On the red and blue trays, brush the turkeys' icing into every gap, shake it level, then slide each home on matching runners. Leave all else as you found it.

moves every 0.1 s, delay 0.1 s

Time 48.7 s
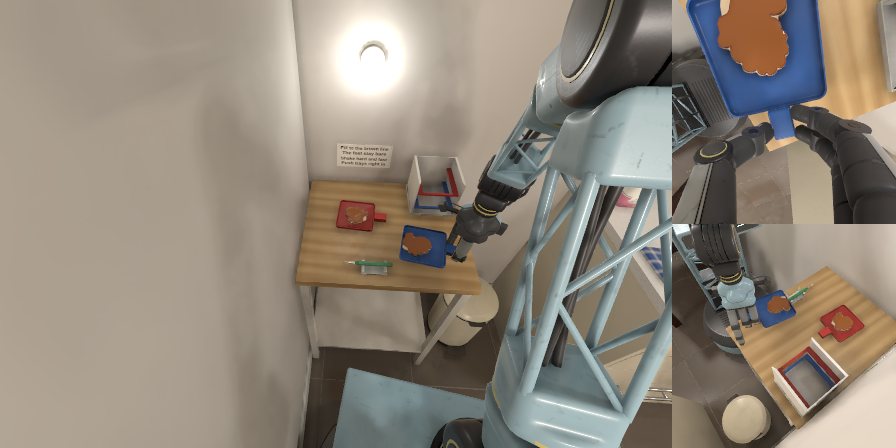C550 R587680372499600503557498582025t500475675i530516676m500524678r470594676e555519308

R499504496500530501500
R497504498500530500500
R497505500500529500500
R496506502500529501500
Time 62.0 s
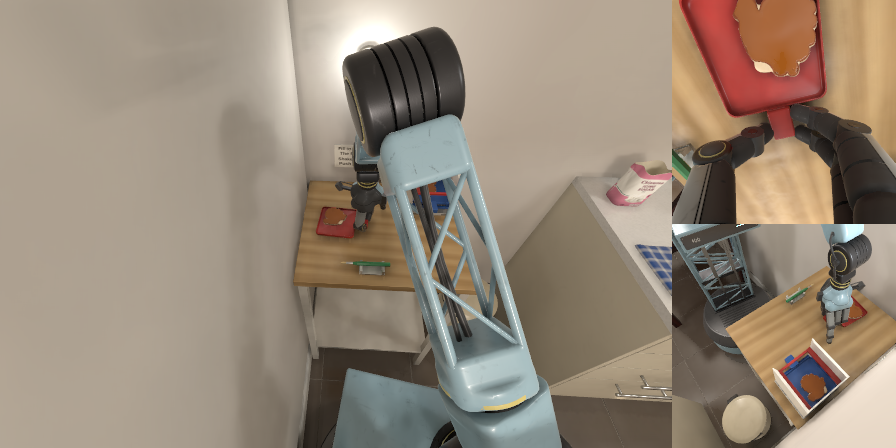C550 R526699416506600501543497590025t500475675i530515675m500524678r470594676e517546335

R471498504
R487499500
R528503495
R514501498
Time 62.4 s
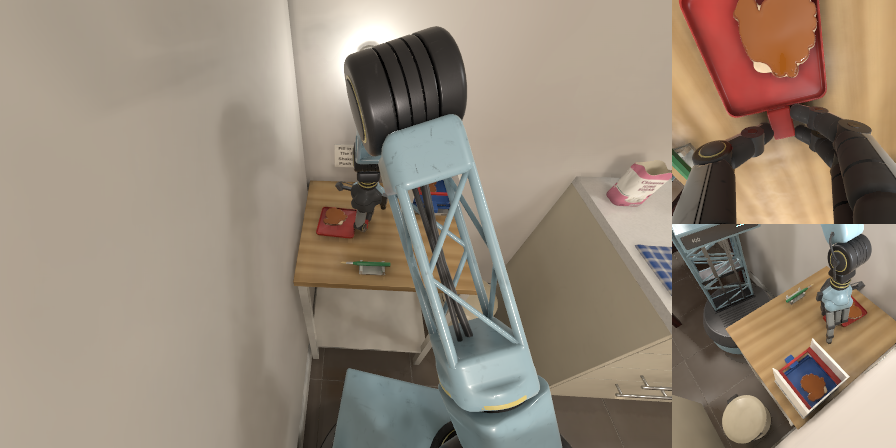C550 R527699416506600501544497590025t500475675i530515675m500524678r470594676e518546335

R469498504
R486499501
R529502496e514496502
R517500498
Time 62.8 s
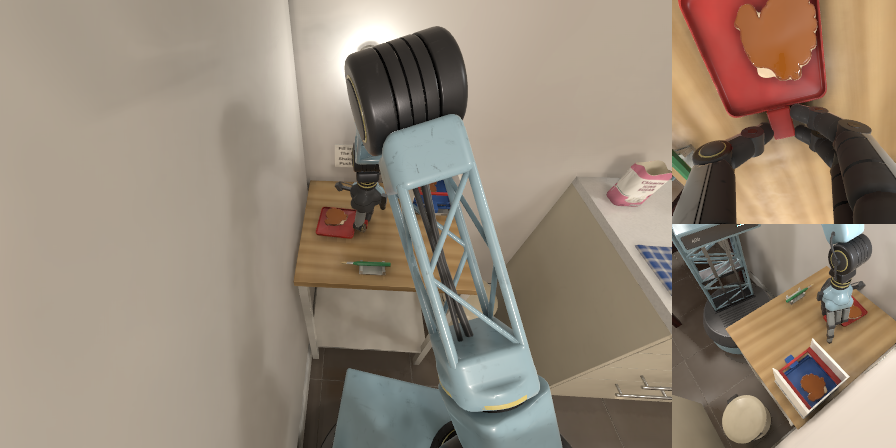C550 R527699416506600501544496590025t500475675i530515675m500524678r470594676e518546335

R470497504
R486499500
R534502494
R555501492
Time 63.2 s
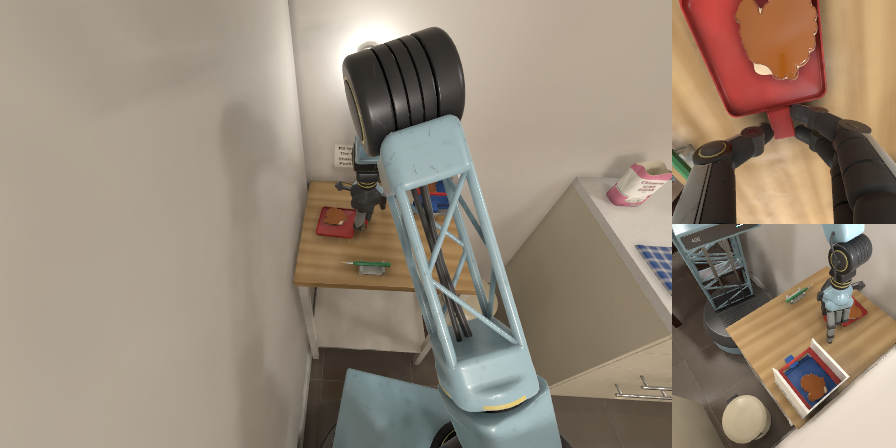C550 R527699416506600501543497590025t500475675i530515675m500524678r470595676e518546335

R532498494
hold
hold
R455501507
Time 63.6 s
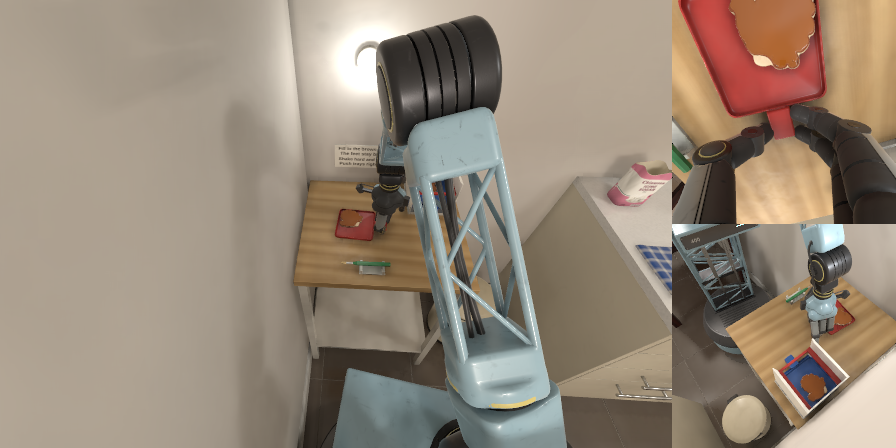C550 R539699413505600501544497590025t500475675i530515675m500524678r470595676e523544336

R439498510
R478499503
R536501494
R521499497e507498501
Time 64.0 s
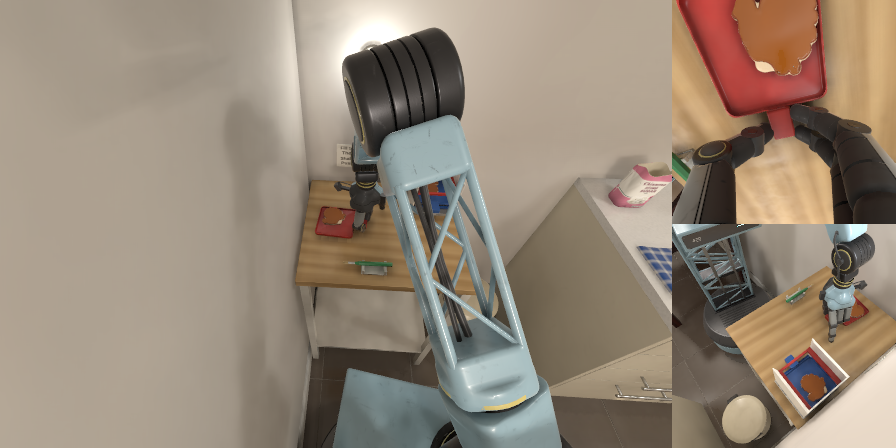C551 R527699415507600501544497590025t500475675i530515675m500524678r470594676e519546335

R469498504
R483499502
R529502495
R521499497
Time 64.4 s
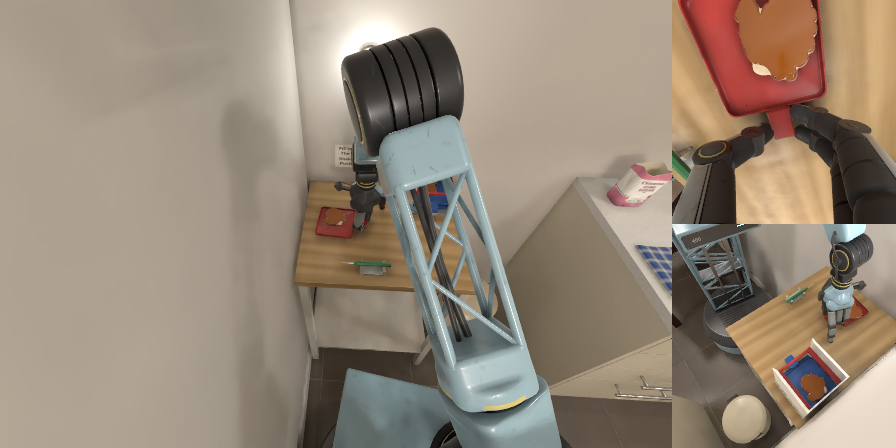C550 R527699415506600501543497590025t500475675i530515675m500524678r470594676e519546335

R473498503
R489499501
R528502496
R512502498
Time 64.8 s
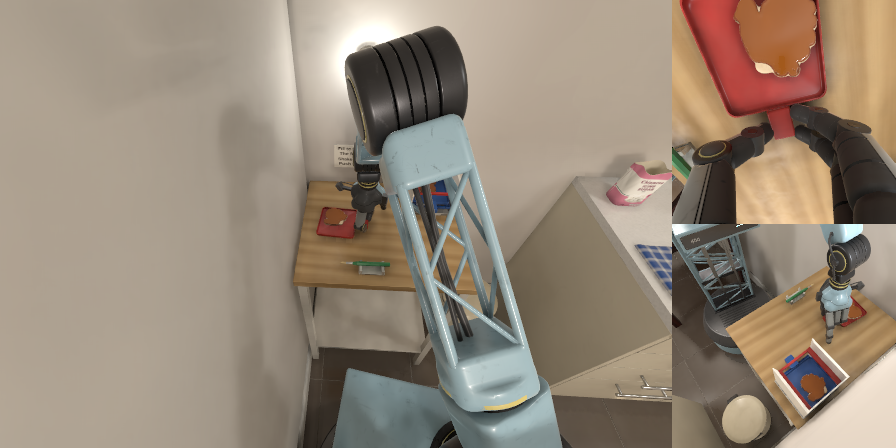C550 R526699416506600501543497590025t500475675i530515676m500524678r470595676e517546335

R469497504
R487499501e487504499
R530502496i500486494e514496502
R517501498
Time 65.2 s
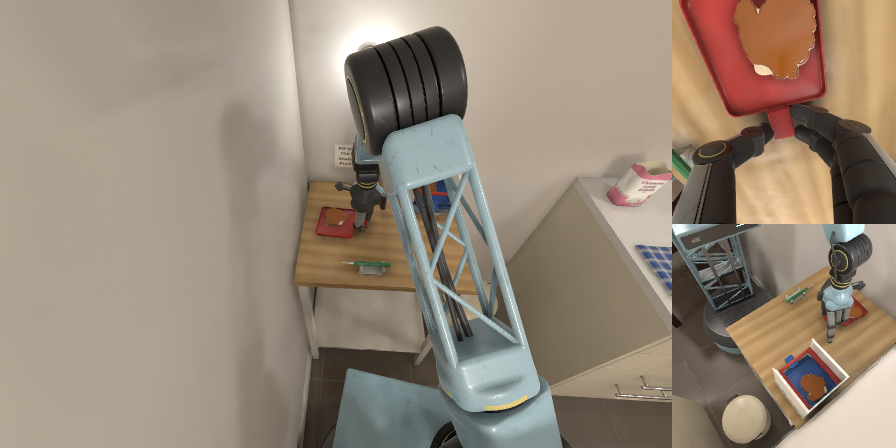C550 R526699416506600501544496590025t500475675i530515675m500524678r470595676e518546335

R470497504
R485499500
R528502495
R517500498
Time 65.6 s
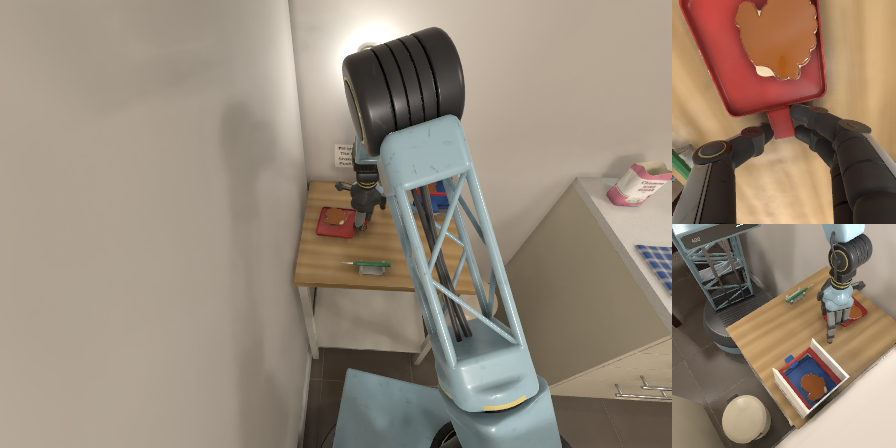C550 R527699416506600501543497590025t500475675i530515675m500524678r470595676e518546335

R471498504
R487499500
R528502496
R516500498
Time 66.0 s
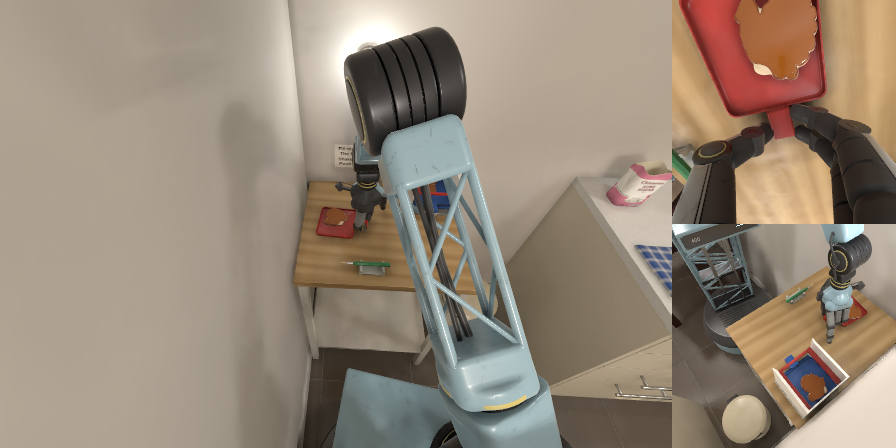C550 R527699416506600501543497590025t500475675i530515675m500523678r470595676e518546335

R470498504e478507497
R487499500
R528502495
R517500498
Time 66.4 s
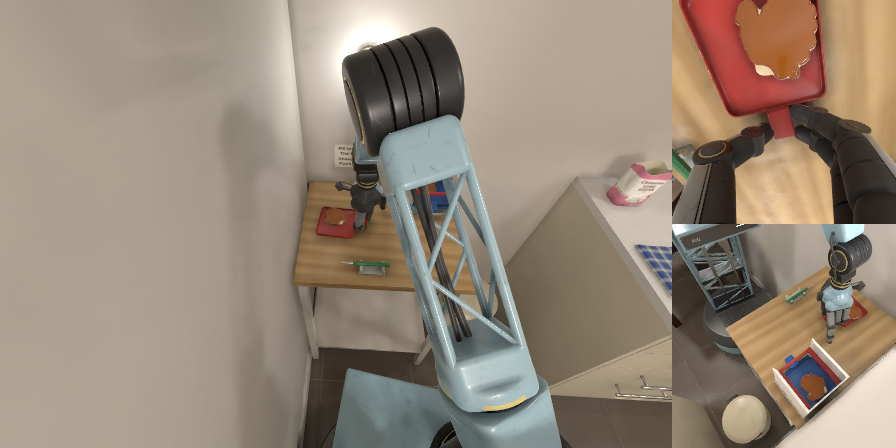C550 R526699416506600501543497590025t500475675i530515675m500523678r470595676e517546335

R471498504
R487499500
R528502496
R515501498
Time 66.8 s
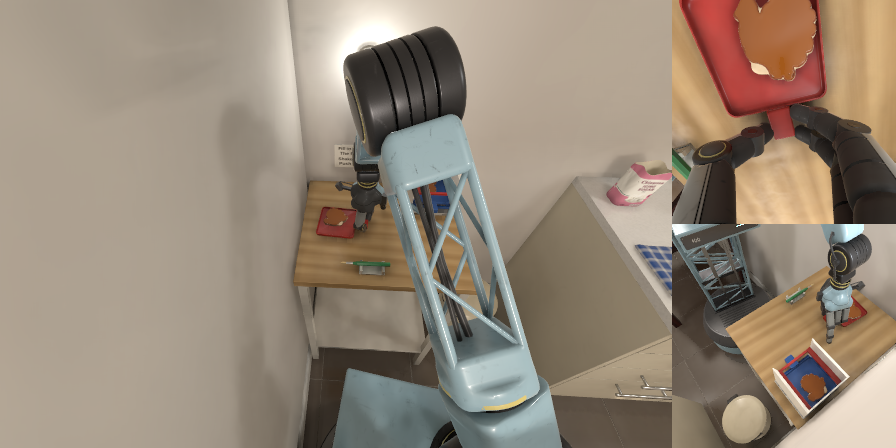C550 R526699416506600501543497590025t500475675i530515675m500523678r470595676e518546335

R465497505
R459491504501500502500
R489486501502500503500
R523481497503500505500
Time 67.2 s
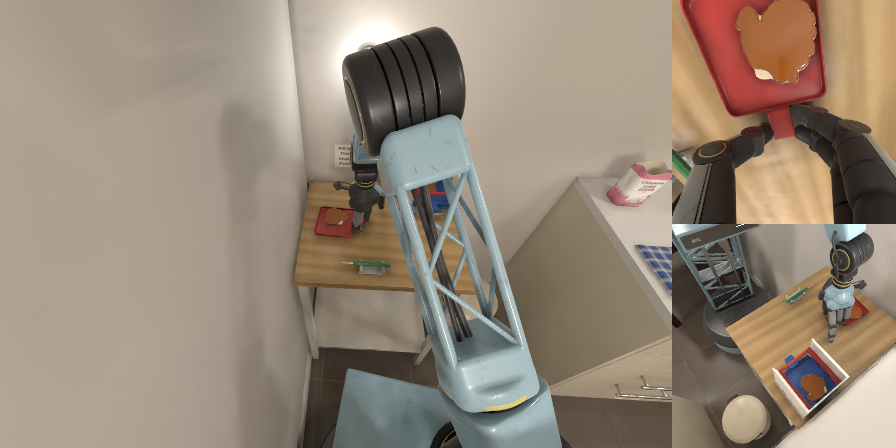C550 R523698416505600501544497590025t500475675i530515676m500523678r470595676e517546334

R530480495503500506500e524483492
R518488496
R501496500
Rt500522492i500485493
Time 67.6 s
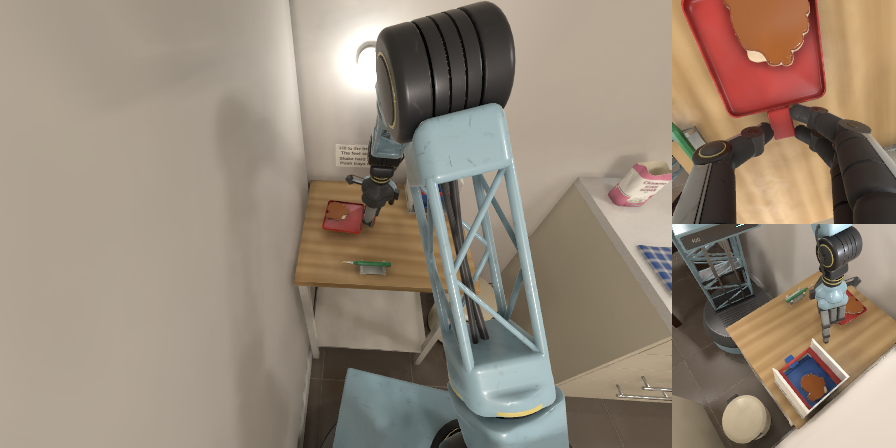C550 R529691415499600505544496589025t500475675i530515676m500523678r470595676e522540331

hold
hold
R499500500500500501500
hold
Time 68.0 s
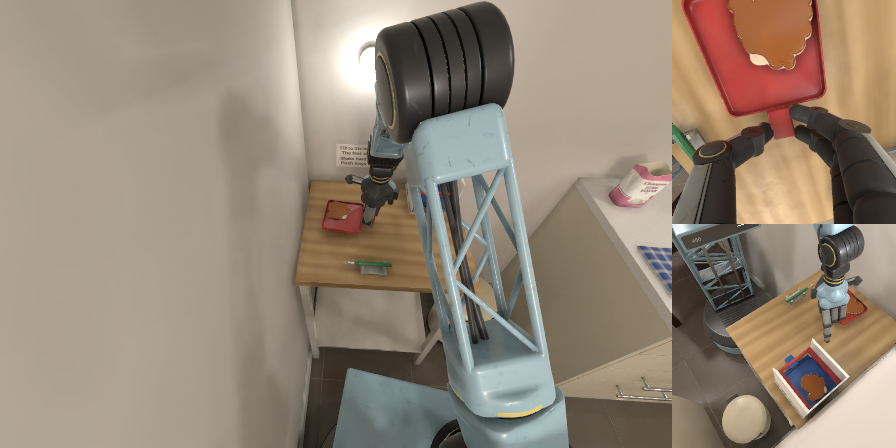C550 R530692415500600505544496590025t500475675i530515676m500523678r470595676e524540331

hold
hold
hold
R504493490500509501500
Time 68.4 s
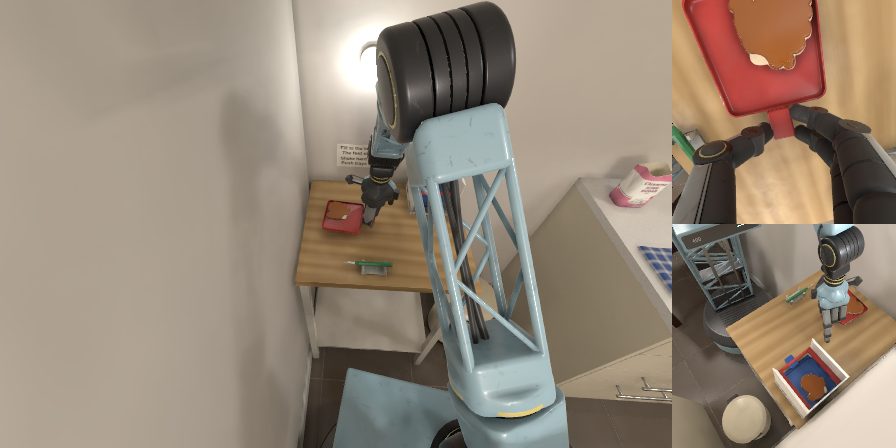C550 R530692415499600504544496590025t500475675i530515676m500523678r470595676e524540331

R509487480500519501500
R513483471500526501500
R516483468499528501500
R521483467499530501500
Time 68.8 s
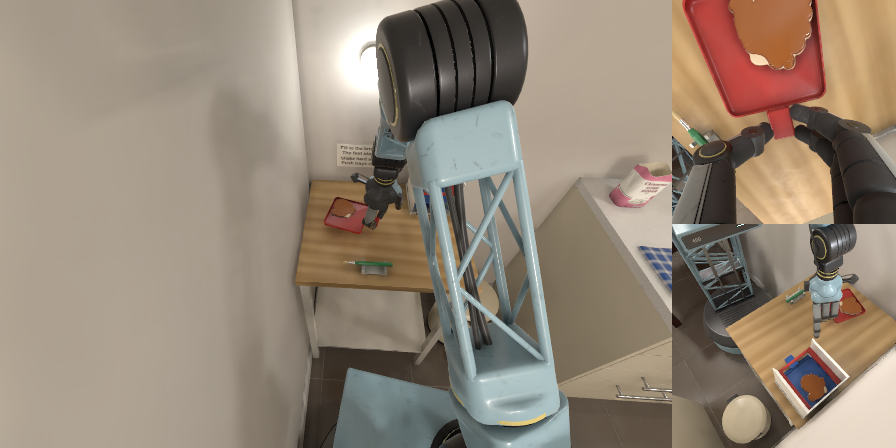C550 R533688408500600505563496577026t500475675i530515676m500523678r470595676e523535325

R526483466499530501500
R531484466500530501500
R536485467499529501500
R539486469499528501500
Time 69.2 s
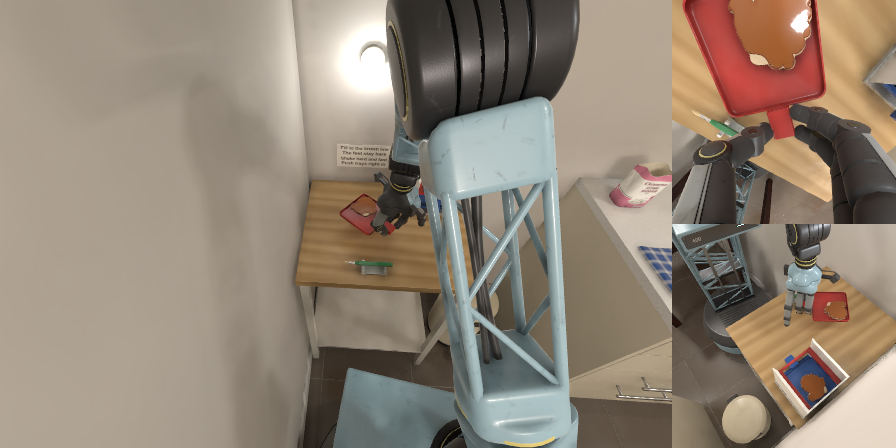C550 R543681394501600504590498543025t500475675i530515676m500523678r470595676e524527314

R543487472499527501500
R545488475500526501500
R547489478500525500500e508493490
R549490483500524500500
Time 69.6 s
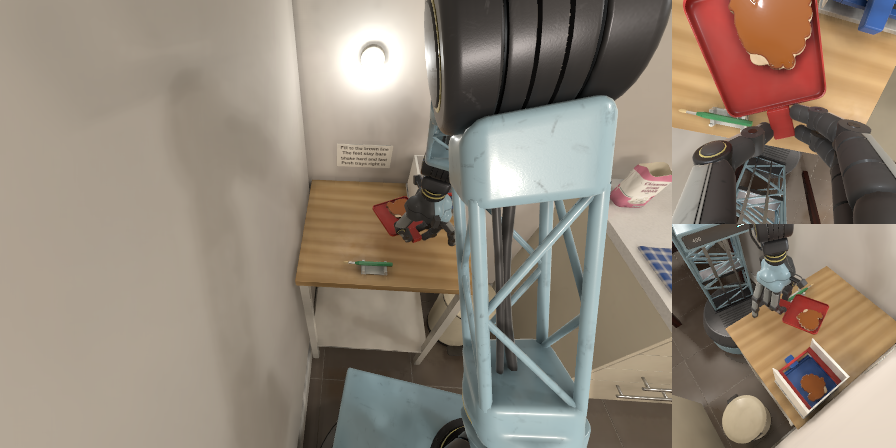C550 R560676382500600504600500505025t500475675i530515676m500523678r470595676e529522307

R548491490500523500500
R539493505500520500500
R526496520500515500500
R513499530500508499500
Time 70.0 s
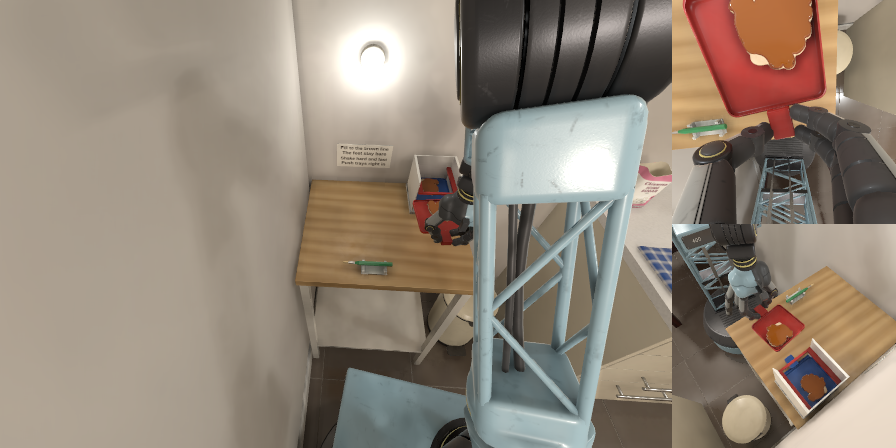C550 R578672378501600503596500472025t500475675i530515676m500523678r470595676e532521308

R505500533
R502500533
R501501533501500500500
R502501534
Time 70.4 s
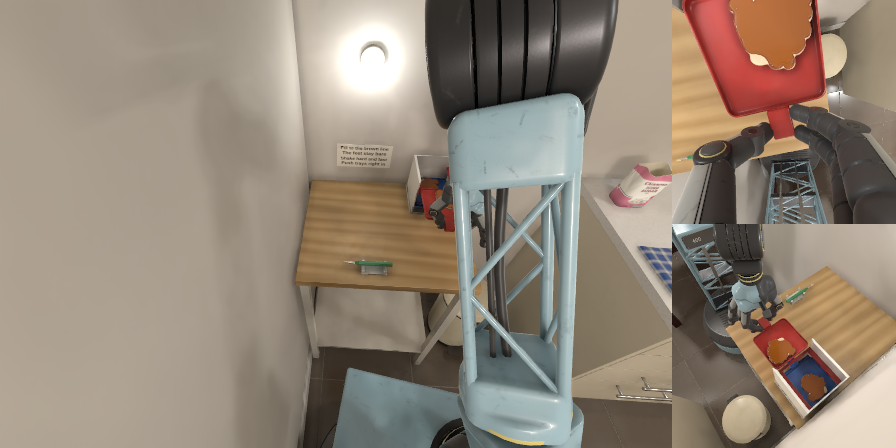C550 R583672390502600502594499465025t500475675i530515676m500523678r470595676e531527317

R503501533500500500500
R502501533
R501502533
R502501531
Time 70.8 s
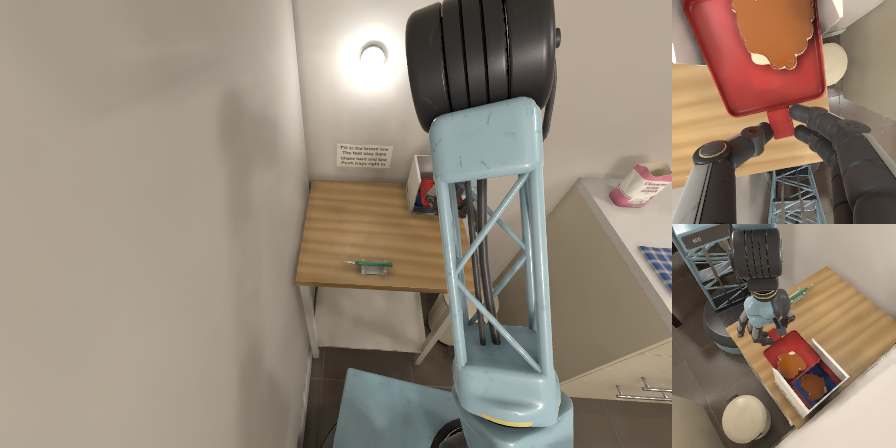C550 R584673404501600501594499465025t500474675i530515675m500523678r470595676e530534327

R502500528
R501500526501500500500
R501501524i500485492e498514514
R501501521
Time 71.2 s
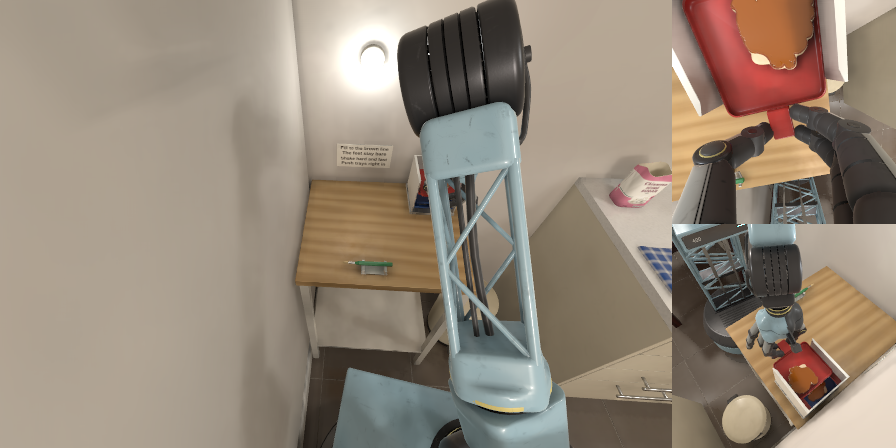C551 R584673416501600501594499465025t500474675i530515675m500523678r470595676e531541334

R501500517
R501499510
hold
hold
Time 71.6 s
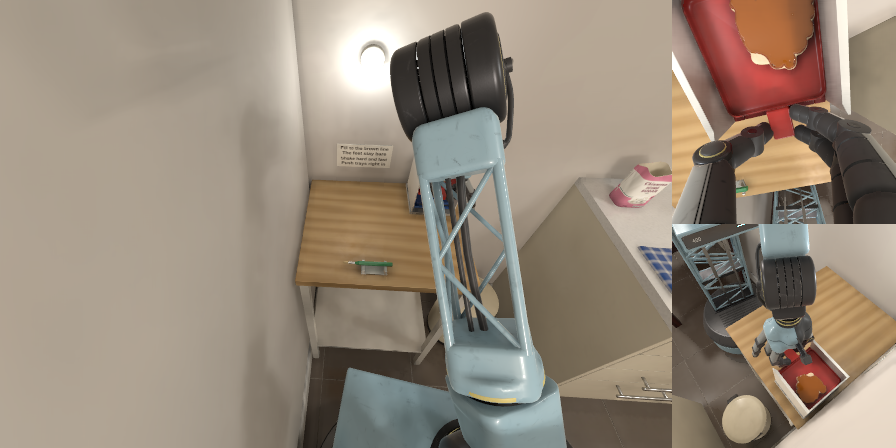C551 R585674423502600501594499465025t500474675i530515675m500523678r470595676e531545338

hold
hold
hold
R500500501500500500500t500512496i500492496m500488496
Rt500499500i500499500m500499500
